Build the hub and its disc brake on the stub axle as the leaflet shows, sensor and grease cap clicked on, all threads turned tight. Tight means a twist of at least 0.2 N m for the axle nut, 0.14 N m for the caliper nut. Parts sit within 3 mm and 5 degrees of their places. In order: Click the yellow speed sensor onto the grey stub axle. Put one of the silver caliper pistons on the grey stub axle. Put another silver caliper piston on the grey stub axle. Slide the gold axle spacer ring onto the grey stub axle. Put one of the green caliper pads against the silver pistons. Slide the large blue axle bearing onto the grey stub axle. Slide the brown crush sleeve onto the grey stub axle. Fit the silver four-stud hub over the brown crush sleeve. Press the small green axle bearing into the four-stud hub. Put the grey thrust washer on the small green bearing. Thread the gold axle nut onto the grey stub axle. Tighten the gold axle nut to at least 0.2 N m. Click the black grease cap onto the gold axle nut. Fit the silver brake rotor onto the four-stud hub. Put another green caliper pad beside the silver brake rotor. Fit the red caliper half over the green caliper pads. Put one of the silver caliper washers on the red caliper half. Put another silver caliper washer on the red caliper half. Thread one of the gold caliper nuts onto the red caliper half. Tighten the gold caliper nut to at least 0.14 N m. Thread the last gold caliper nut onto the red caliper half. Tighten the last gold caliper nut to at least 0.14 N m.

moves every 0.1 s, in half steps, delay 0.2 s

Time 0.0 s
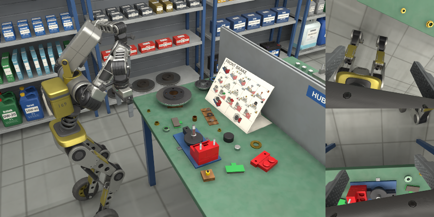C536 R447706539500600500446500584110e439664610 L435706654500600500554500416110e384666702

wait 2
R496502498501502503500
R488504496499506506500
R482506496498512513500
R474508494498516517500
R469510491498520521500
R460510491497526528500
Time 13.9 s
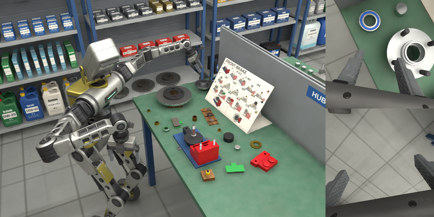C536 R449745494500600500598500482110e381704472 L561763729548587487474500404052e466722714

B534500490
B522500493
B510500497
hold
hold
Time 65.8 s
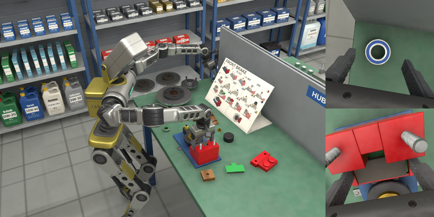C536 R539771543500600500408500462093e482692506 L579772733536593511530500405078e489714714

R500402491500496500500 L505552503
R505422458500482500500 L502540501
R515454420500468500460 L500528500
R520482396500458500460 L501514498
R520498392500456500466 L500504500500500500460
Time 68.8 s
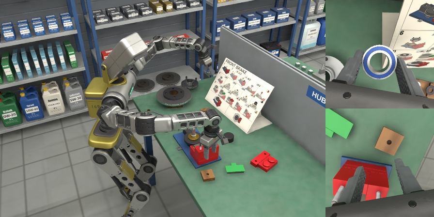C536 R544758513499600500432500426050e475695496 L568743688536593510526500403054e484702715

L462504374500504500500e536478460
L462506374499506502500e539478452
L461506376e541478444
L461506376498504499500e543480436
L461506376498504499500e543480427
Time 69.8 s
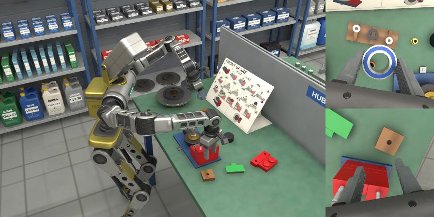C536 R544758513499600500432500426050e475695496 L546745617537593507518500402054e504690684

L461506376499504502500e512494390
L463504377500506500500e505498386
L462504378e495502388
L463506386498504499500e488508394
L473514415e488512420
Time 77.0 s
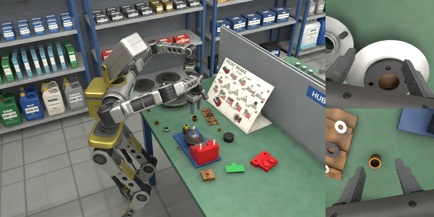C536 R536768616500600500433500426050e496698558 L534757687500600499473499404078e473712724

L504508587500510500500
L503506562501506498500
L502502532
hold
hold
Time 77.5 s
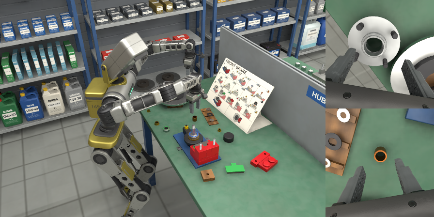C536 R536770620500600500432500426050e496699562 L535760711500600499464499407078e466715727

hold
hold
R500526500
R499552497
R499562497e505526507
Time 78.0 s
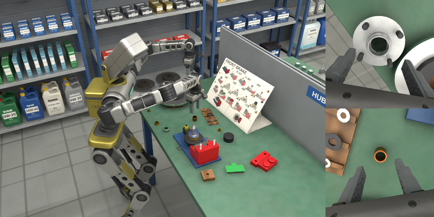C536 R536770620500600500433500426050e496699562 L535760714500600500464500407078e465715728

R500556500
R499542502
R500530500
R501514498
hold
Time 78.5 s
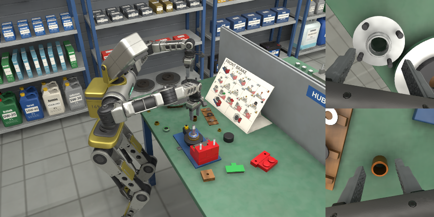C536 R536783620500600500433500426050e497706563 L535760714500600500464500407078e465715728

R500500500
R500500500500500500460
R500500500500500500460
R500500500500500500460
hold
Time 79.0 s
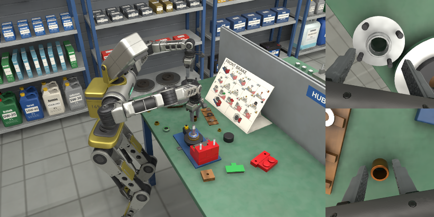C536 R536785620500600500433500426028e497707563 L535760714500600500464500407078e465715728

hold
Re503506499
hold
R500500500
hold
hold
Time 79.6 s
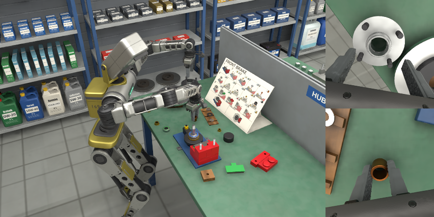C536 R536785620500600500432500426026e498708563 L535760714500600500464500407078e465715728

hold
R499470493
R496440480500498500500
R494426445 L500500500
R490426412499496502500
R488430394499494502500
R485434390499494502500
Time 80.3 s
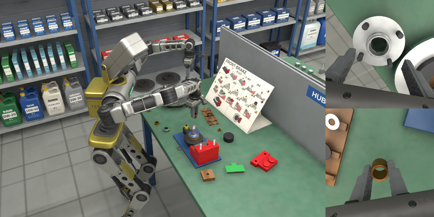C536 R535775614501600500433501426026e497700556 L535760714500600500464500407078e465715728

R484434387500496500500
R485436386500496500500
R484438387499494502500
R485442395499494502500
R489462419
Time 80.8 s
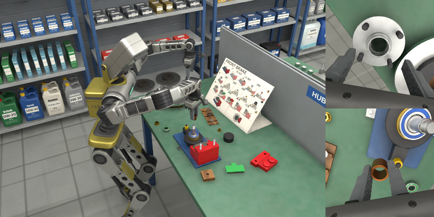C536 R532759588501600500436501423026e490686527 L536760714500600500464500407078e465715728

R494486445
R498500472499498502500
hold
R500500500500500500500
hold
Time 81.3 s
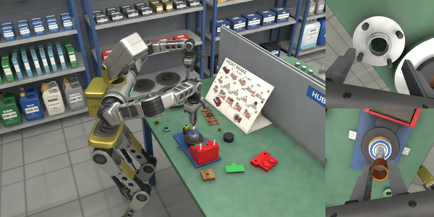C536 R529749566500600500439501421026e482684512 L536760714500600500464500407078e465715728

R500504500
R502524501
R502542501
R500542500
R500530500
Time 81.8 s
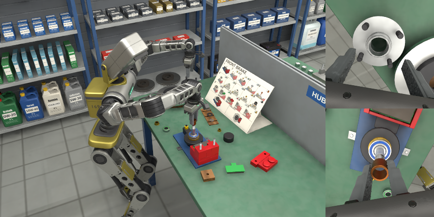C536 R529749566500600500439500421026e482685512 L535760714500600500464500407078e465715728

R500514500
R500504500
hold
hold
R500526500
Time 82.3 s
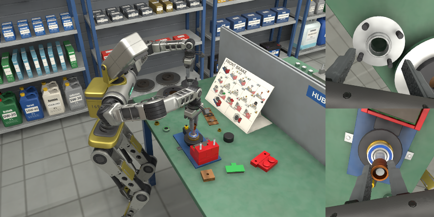C536 R529757566500600500439500421026e484687512 L536760714500600500464500407078e465715728

R500550500
R500550500
R500532500
R499516502
hold
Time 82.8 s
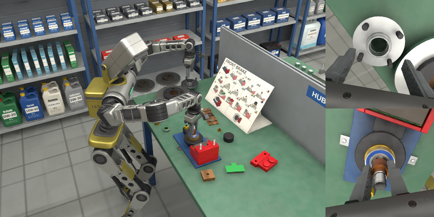C536 R529766566500600500439500421026e485691512 L536760714500600500464500407078e465715728

hold
R500504500500500500512
hold
hold
hold
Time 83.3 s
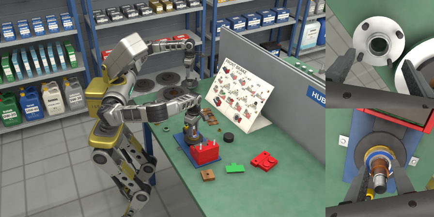C536 R529767566500600500439500421038e486692512 L536760714500600500464500407078e465715728

R498494499 L500504500
R500470500e492480503 L501528503500502500500
R500442500 L500554504
R495414493 L498566504
R485404481500498500500 L500564500
R460438451500494500500 L501548498
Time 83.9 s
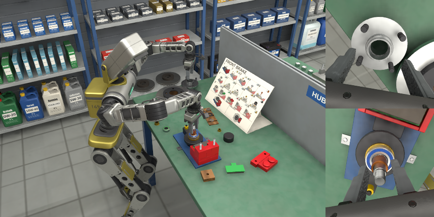C536 R529761566500600500439500421038e484688512 L536766714500600500463500407078e465716728

R437486424500490500526 L500530500
R425514407499490502500 L498514499
R424522406499490502500 L498506499500500500460
R423526408499490502500e412528421 L500502500500500500460
R425526409499490502500 L500500500500500500460
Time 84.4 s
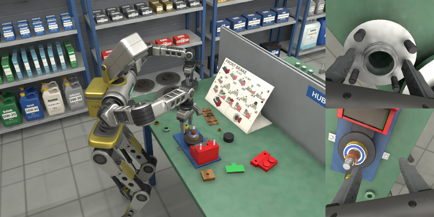C536 R519749554501600500443501418063e470685497 L536777714500600500463500407078e465717728

R426524410499490502500 L500500500500500500490
R431524414500490500500 L500500500500500500490
R444518432500492500500 L500500500500500500490
R461514452
R481506475497498501500
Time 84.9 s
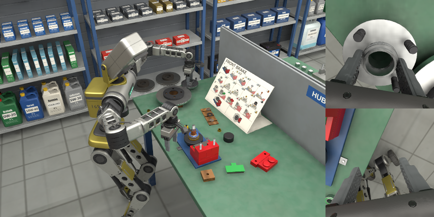C536 R497756527501600501452501412064e444697478 L535778714500600500463500407056e465717728

hold
R500500500
hold
hold
hold
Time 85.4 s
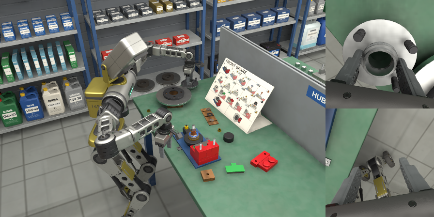C536 R492758521500600500454500411064e436703475 L535778714500600500463500407056e465717728

L501468498
L500438496
L504410473
Re498500499 L499400448e514478494
L499422421
L496452404
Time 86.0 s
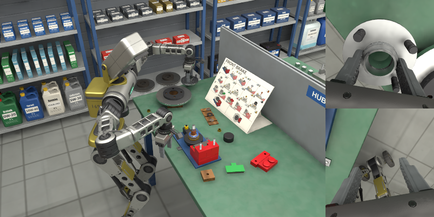C536 R492757521500600500454500411064e436703475 L535768713499600500463500407056e465716728

L496472395500502500500
L497474394
L495474393
L494476394e547478472
L494474394e550474467
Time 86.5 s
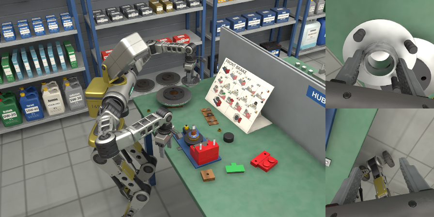C536 R492757521500600500454500411064e436703475 L535757688500600500463500407056e473712724

L494474394e553476461
L494476394e556478454
L495476397e558478446
L495476397e555476443
L495474397e554476435
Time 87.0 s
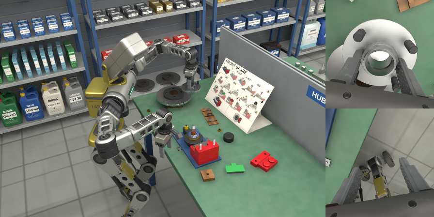C536 R492758521500600500454500411064e436703475 L533753659500600500463500407056e488707714

L494474394e550474431
L493476396500502500500e546474425
L495476397e542474420
L495476397e538476414
L494476394e532480413
